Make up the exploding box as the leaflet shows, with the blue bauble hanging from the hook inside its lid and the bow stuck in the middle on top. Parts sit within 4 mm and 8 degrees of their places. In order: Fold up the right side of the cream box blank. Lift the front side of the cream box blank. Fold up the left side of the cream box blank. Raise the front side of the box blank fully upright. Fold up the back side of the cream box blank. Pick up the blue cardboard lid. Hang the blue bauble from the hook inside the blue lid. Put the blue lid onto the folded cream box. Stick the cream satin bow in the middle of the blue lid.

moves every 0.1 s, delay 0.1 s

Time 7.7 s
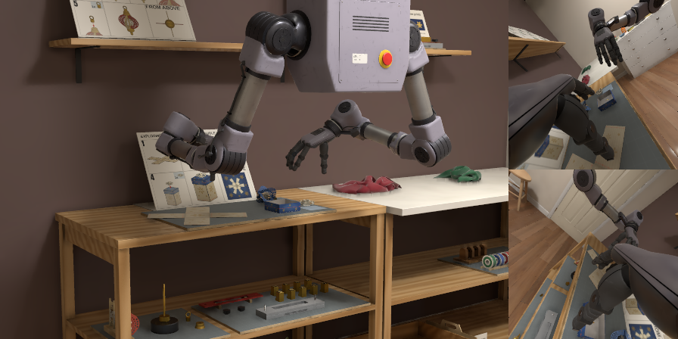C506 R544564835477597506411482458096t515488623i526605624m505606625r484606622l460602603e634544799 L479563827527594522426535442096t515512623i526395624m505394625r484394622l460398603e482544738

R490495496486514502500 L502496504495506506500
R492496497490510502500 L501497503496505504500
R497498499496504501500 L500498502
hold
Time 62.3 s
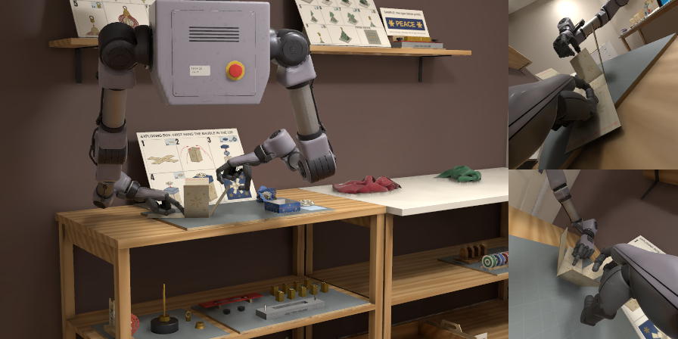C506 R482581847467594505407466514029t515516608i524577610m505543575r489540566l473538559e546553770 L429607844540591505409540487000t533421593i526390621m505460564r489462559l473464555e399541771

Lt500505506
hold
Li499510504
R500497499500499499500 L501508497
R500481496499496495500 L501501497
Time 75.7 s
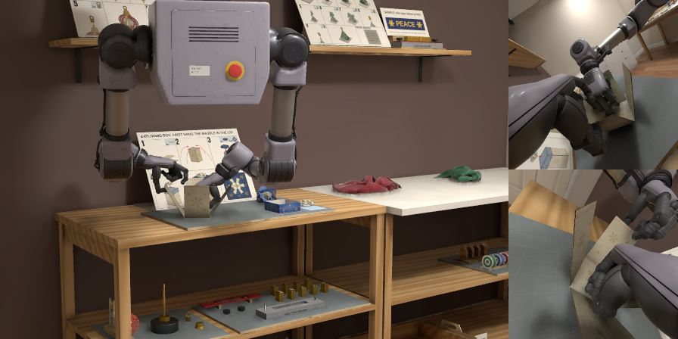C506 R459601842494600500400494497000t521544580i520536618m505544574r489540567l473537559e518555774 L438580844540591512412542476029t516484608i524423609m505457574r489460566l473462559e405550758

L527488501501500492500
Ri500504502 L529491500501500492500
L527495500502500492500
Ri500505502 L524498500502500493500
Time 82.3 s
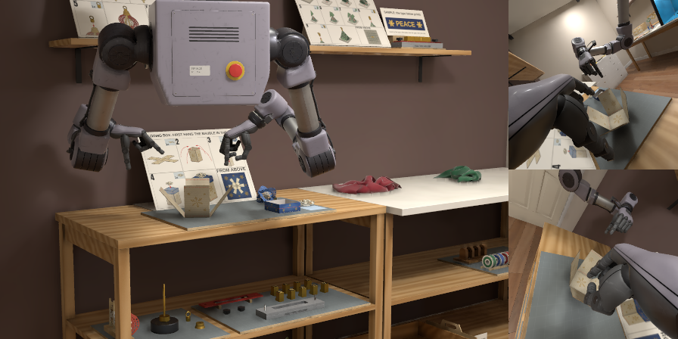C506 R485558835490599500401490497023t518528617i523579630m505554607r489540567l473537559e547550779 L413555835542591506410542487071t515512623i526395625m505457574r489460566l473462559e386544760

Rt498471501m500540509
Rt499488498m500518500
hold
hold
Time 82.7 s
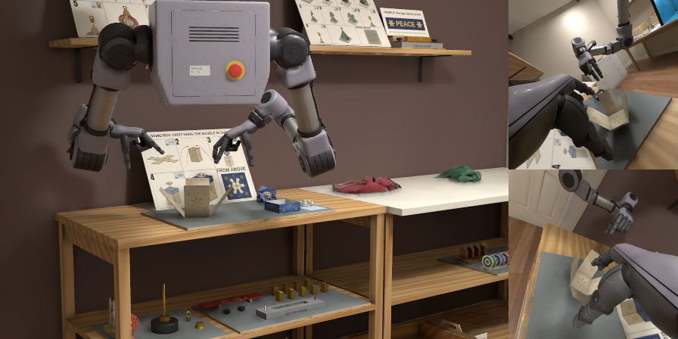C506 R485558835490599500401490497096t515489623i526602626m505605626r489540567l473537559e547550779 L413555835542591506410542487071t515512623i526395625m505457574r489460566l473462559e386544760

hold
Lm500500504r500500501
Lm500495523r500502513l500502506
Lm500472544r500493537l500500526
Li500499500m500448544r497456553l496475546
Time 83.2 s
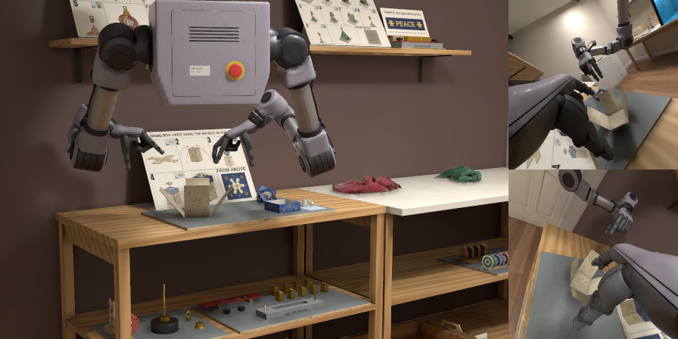C506 R485558835490599500401490497096t515488623i526602626m505606625r489540567l473537559e547550779 L413555835542591506410542487071t515512623i526395625m505456588r489462574l473464563e386544760

Lm500448527r495439542l489445540
Lm500467509r496448519l488441519
Lm500482501r497470501
Lr499487498l497484495
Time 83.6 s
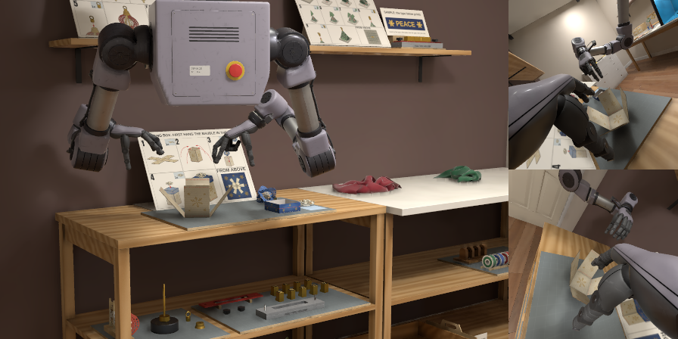C506 R485558835490599500401490497096t515488623i526602626m505606625r489540567l473537559e547550779 L413555835542591506410542487096t515512623i526396625m505401626r485403623l463410608e386544760

Ll498492496
hold
hold
hold
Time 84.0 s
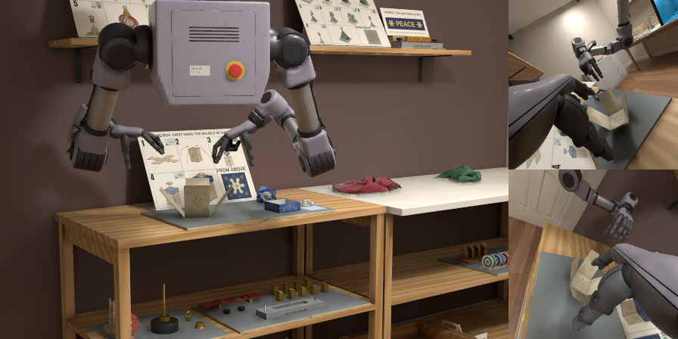C506 R485558835490599500401490497096t515488623i526602626m505606625r489540567l473537559e547550779 L413555835542591506410542487096t515512623i526396625m505394626r484394622l460398603e386544760

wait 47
B499498502
B494491507
B486482515
B479472523
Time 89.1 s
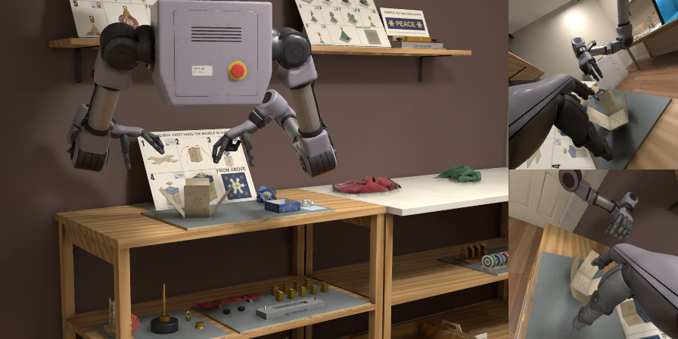C506 R485557835489599500401489496096t515488623i526602626m505606625r489540567l473537559e548550779 L414555834541591506410542486096t515512623i526396625m505394626r484394622l460398603e387544759

R502500498 B473463530
B468457536
B464451540
B463449542
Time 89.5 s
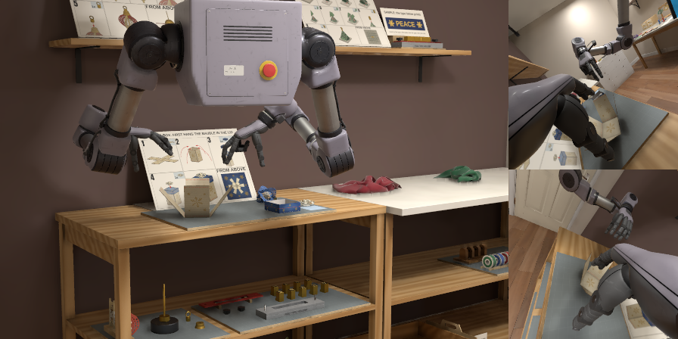C506 R495557827490599498401490486096t515488623i526602626m505606625r489540567l473537559e560550779 L423555820541591510412542477096t515512623i526396625m505394626r484394622l460398603e402544744

B463447543
B465451541
B466454539
B470460534
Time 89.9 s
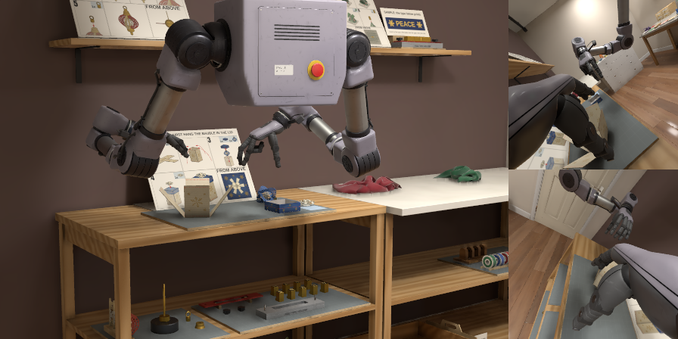C506 R507557820490599497404490474096t515488623i526602626m505606625r489540567l473537559e578550780 L438555803539591516416542466096t515512623i526396625m505394626r484394622l460398603e426544726

B476467527
B483476520
B489486512
hold
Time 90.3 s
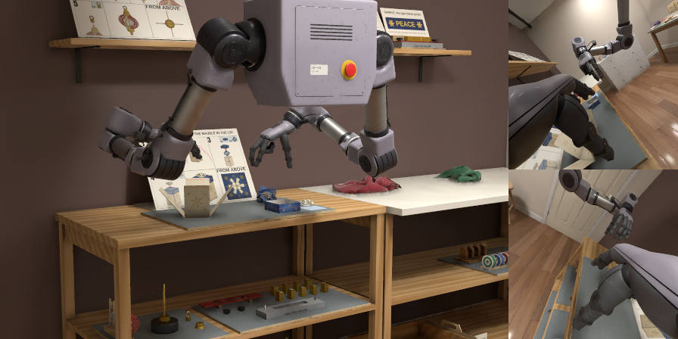C506 R515557816490599496406490467096t515488623i526602626m505606625r489540567l473537559e590550782 L447555794538591519419542460096t515512623i526396625m505394626r484394622l460398603e443544715

hold
hold
hold
hold
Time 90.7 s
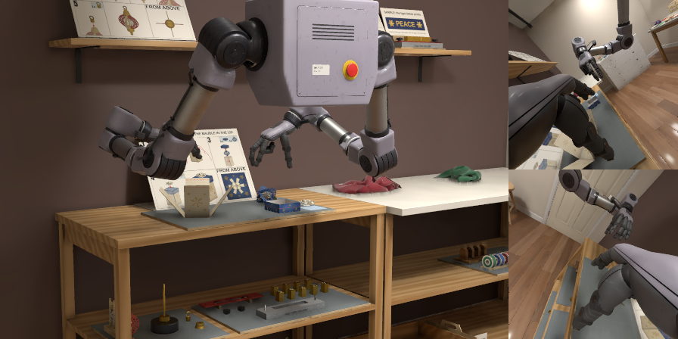C506 R515557816490599496406489466096t515488623i526602626m505606625r489540567l473537559e591550782 L447555794538591518419542460096t515512623i526396625m505394626r484394622l460398603e444544714

hold
hold
hold
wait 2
R501506520501498499500
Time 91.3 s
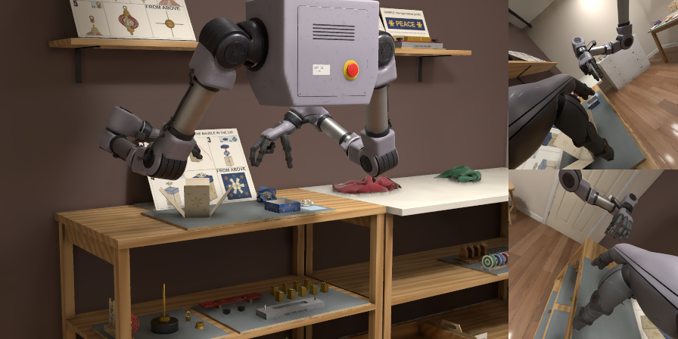C506 R515557816490599496406490466096t515488623i526602626m505606625r489540567l473537559e591550782 L447555794538591518419542460096t515512623i526396625m505394626r484394622l460398603e444544714

R502513539501496498500
R503514549501495498500
R504513547501495498500
R507513547501495498500
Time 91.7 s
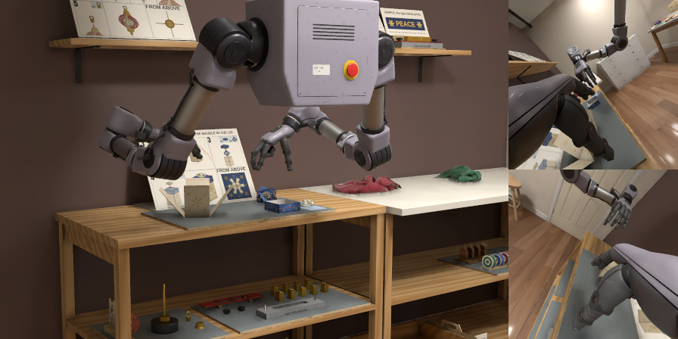C506 R516562832493600497408492461096t515488623i526602626m505606625r489540567l473537559e588546789 L447555794538591519419542460096t515512623i526396625m505394626r484394622l460398603e444544714

R509512548501495499500
R510510547500494500500
R512510547500493501500
R515508547499492503500
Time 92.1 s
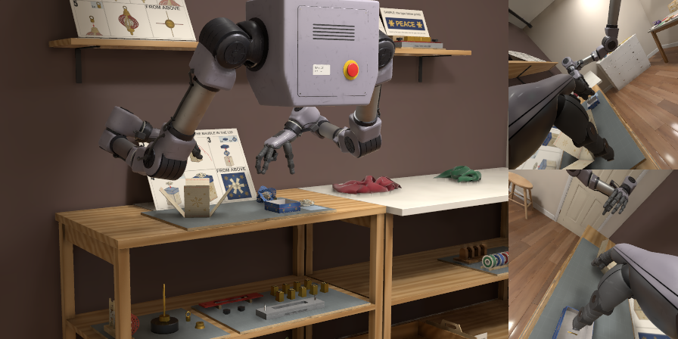C506 R520568852493600495412492453096t515488623i526602626m505606625r489540567l473537559e583538802 L447555794538591518419542460096t515512623i526396625m505394626r484394622l460398603e444544714

R517505543499491505500
R512502527499494504500
R504500509
R501501500
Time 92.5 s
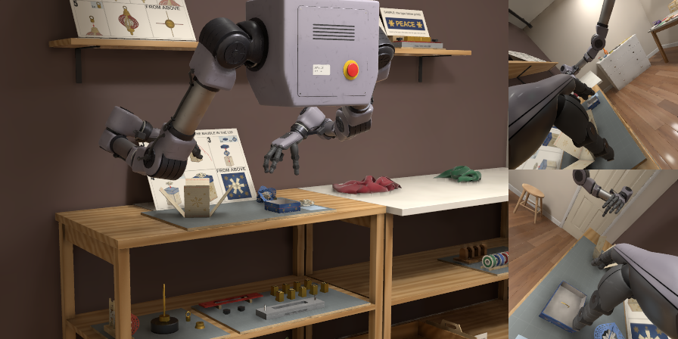C506 R525569867488599491418485445096t515488623i526602626m505606625r489540567l473537559e577524815 L447555794538591519419542460096t515512623i526396625m505394626r484394622l460398603e444544714

hold
hold
hold
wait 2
R499500500
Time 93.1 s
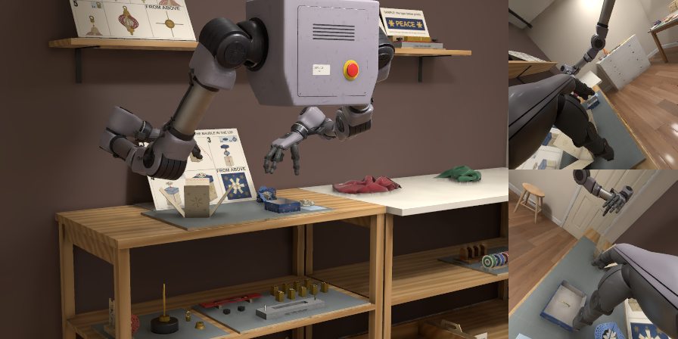C506 R525569866489599492418486445096t515488623i526602626m505606625r489540567l473537559e577524815 L447555794538591518419542460096t515512623i526396625m505394626r484394622l460398603e444544714

hold
R499499500
hold
hold
hold
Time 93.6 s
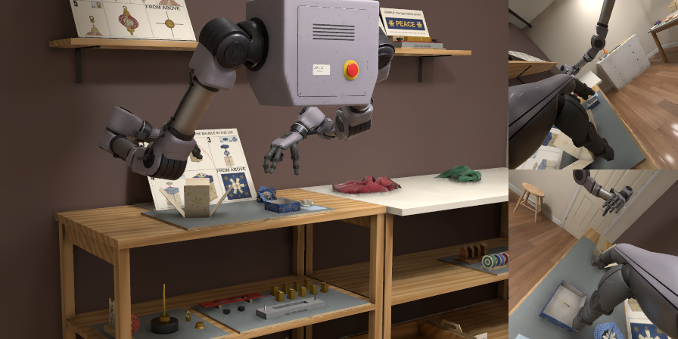C506 R525569866489599492418486445096t515488623i526602626m505606625r489540567l473537559e577524815 L447555794538591518419542460096t515512623i526396625m505394626r484394622l460398603e444544714

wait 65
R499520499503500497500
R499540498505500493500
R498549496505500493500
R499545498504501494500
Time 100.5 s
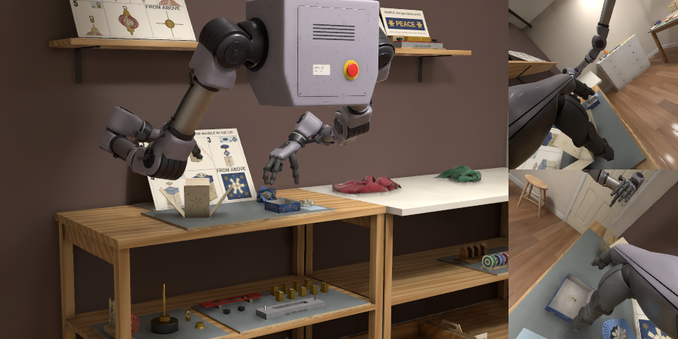C506 R525580866495600496417493444096t515488623i526602626m505606625r489540567l473537559e576525814 L447555794538591518419542460096t515512623i526396625m505394626r484394622l460398603e444544714

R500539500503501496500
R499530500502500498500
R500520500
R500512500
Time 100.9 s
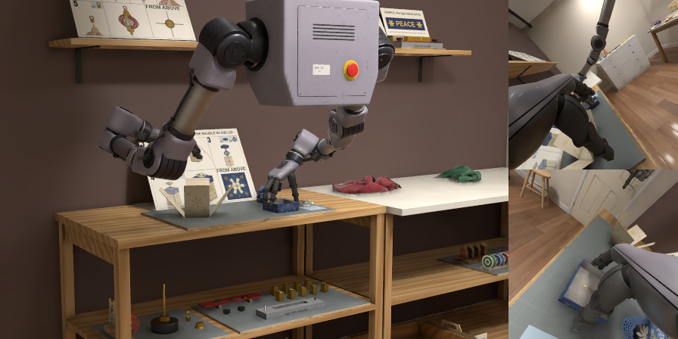C506 R525596866500600499417499445096t515488623i526602625m505606625r489540567l473537559e572525814 L447555794538591518419542460096t515512623i526396625m505394626r484394622l460398603e444544714

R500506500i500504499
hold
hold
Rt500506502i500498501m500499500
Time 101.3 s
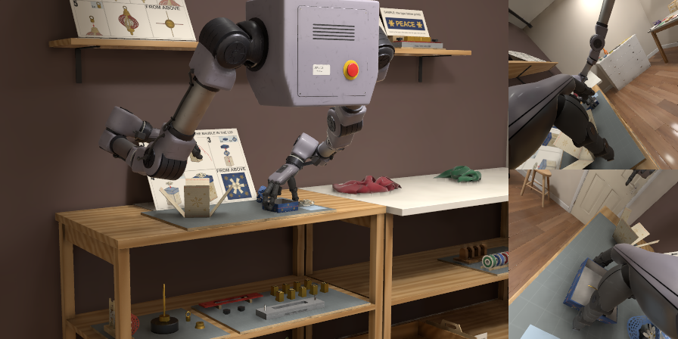C506 R525598866500600500417500445096t515488623i526606624m505606625r489540567l473537559e571524814 L447555794538591518419542460096t515512623i526396625m505394626r484394622l460398603e444544714

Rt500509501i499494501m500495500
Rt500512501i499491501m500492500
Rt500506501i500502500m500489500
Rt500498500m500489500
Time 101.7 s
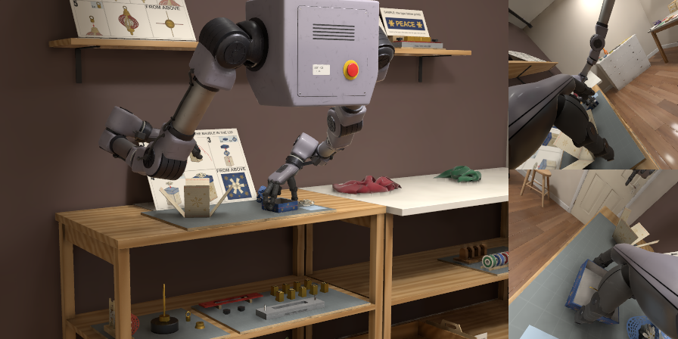C506 R525598866500600500417500445089t515496624i525600626m505600625r489540567l473537559e571524814 L447555794538591518419542460096t515512623i526396625m505394626r484394622l460398603e444544714

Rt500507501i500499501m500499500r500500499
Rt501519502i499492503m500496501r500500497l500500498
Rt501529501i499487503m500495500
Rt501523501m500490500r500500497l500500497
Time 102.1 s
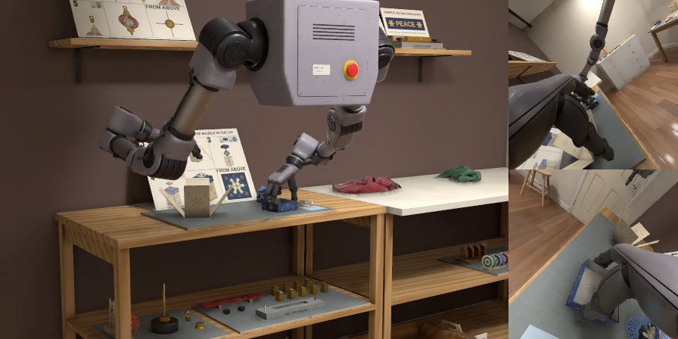C506 R525598866500600500417500445087t515499625i526602625m505599626r489540565l473537558e571524814 L447555794538591518419542460096t515512623i526396625m505394626r484394622l460398603e444544714

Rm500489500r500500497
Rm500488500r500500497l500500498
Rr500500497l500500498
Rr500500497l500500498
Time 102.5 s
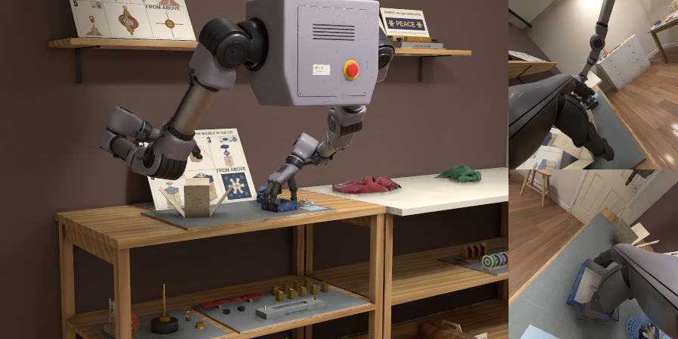C506 R525598866500600500417500445083t514500625i525600626m505598625r489540561l473537556e571524814 L447555794538591518419542460096t515512623i526396625m505394626r484394622l460398603e444544714

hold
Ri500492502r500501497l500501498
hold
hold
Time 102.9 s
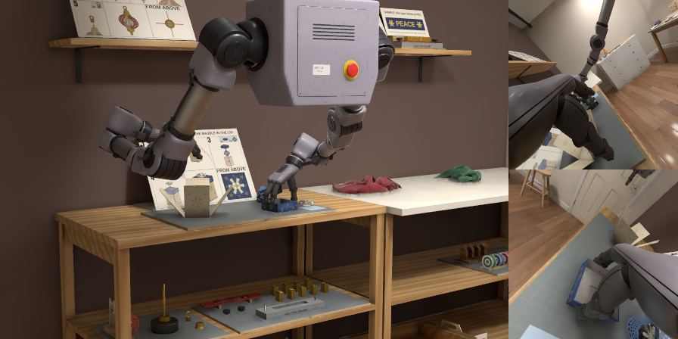C506 R525598866500600500417500445084t514500625i525600626m505598625r488541558l473538553e571524814 L447555794538591518419542460096t515512623i526396625m505394626r484394622l460398603e444544714

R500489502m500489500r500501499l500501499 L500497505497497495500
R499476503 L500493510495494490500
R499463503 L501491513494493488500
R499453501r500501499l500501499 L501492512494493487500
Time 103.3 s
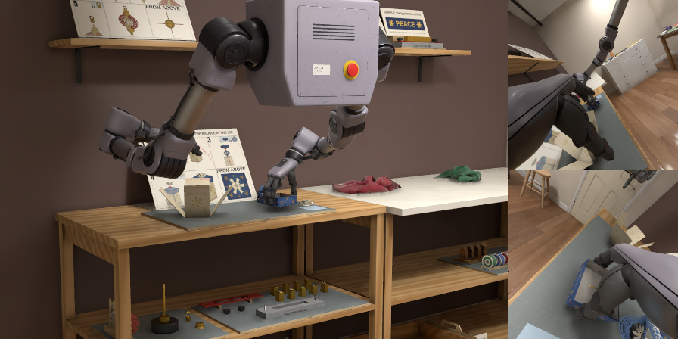C506 R525591866500600500417500445084t514500625i525600626m505598626r488542556l473539552e572525814 L447553797546587516426548453096t515512623i526396625m505394626r484394622l460398603e444543715

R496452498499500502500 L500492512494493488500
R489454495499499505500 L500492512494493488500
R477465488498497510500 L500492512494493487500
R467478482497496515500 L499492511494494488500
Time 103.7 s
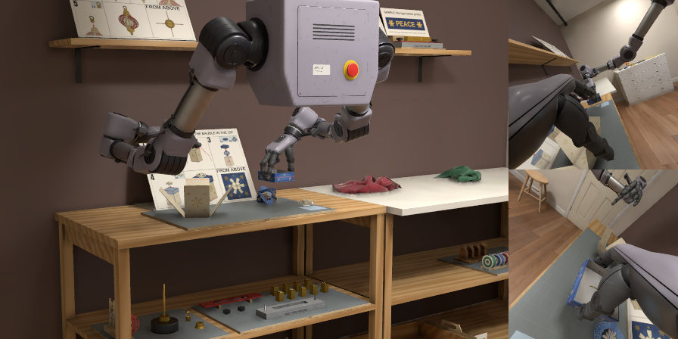C506 R521571865495600500417496444084t514500625i525600626m505598626r488543556l472540551e576527812 L448549802560579514441555441096t515512623i526396625m505394626r484394622l460398603e444542719

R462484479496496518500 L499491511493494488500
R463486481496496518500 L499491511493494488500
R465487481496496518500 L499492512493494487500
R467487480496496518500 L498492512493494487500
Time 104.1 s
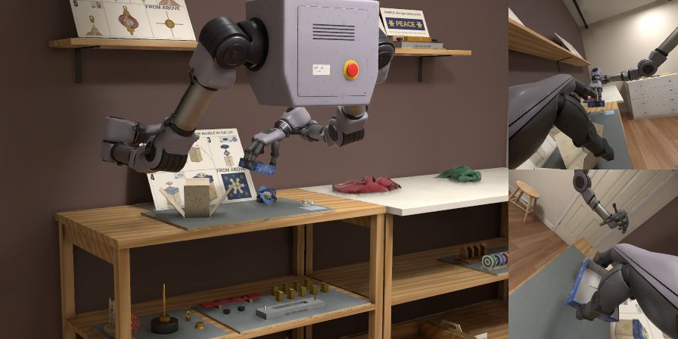C506 R504563856470595494425472440084t514500625i525600626m505598626r488543555l472540551e571530809 L448545807573568512458558431096t515512623i526396625m505394626r484394622l460398603e444540722

R469486481496497518500 L498491511493495487500
R469484481496498518500 L498491511493495487500
R472484482495499517500 L498492511494495488500
R473484482495499518500 L497492512493495487500
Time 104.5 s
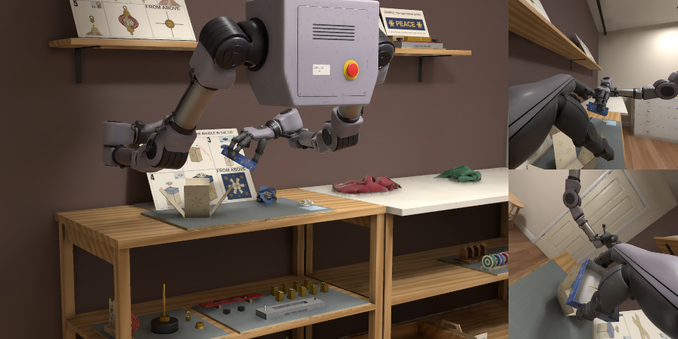C506 R490556848447584487438451439084t514500625i525600626m505598626r488543555l472540551e566534805 L448540812584553512475557422096t515512623i526396625m505394626r484394622l460398603e445539725

R475483484495500518500 L497492512493496487500
R476482485494500518500 L497492512493496487500
R478483486494500517500 L497492511493496487500
R479482486494501517500 L497492511493496487500
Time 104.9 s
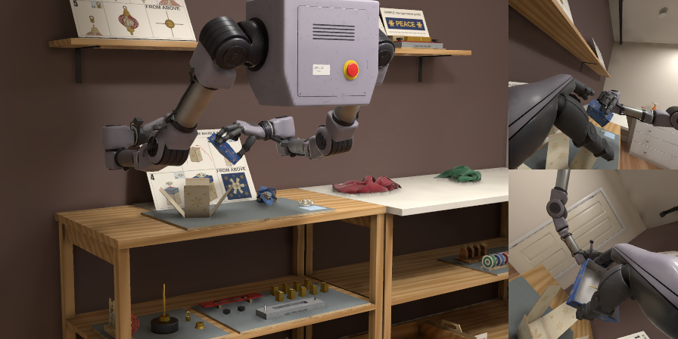C506 R479548840427565480454431444084t514500625i525600626m505598626r488543555l472540551e561537799 L446536817592537513491552415096t515512623i526396625m505394626r484394622l460398603e445537728

R482482488493502517500 L497493511493497487500
R483483489493503517500 L498494511493497487500
R484483490492503516500 L497493512493497487500
R486483491492503516500 L497493511493497487500
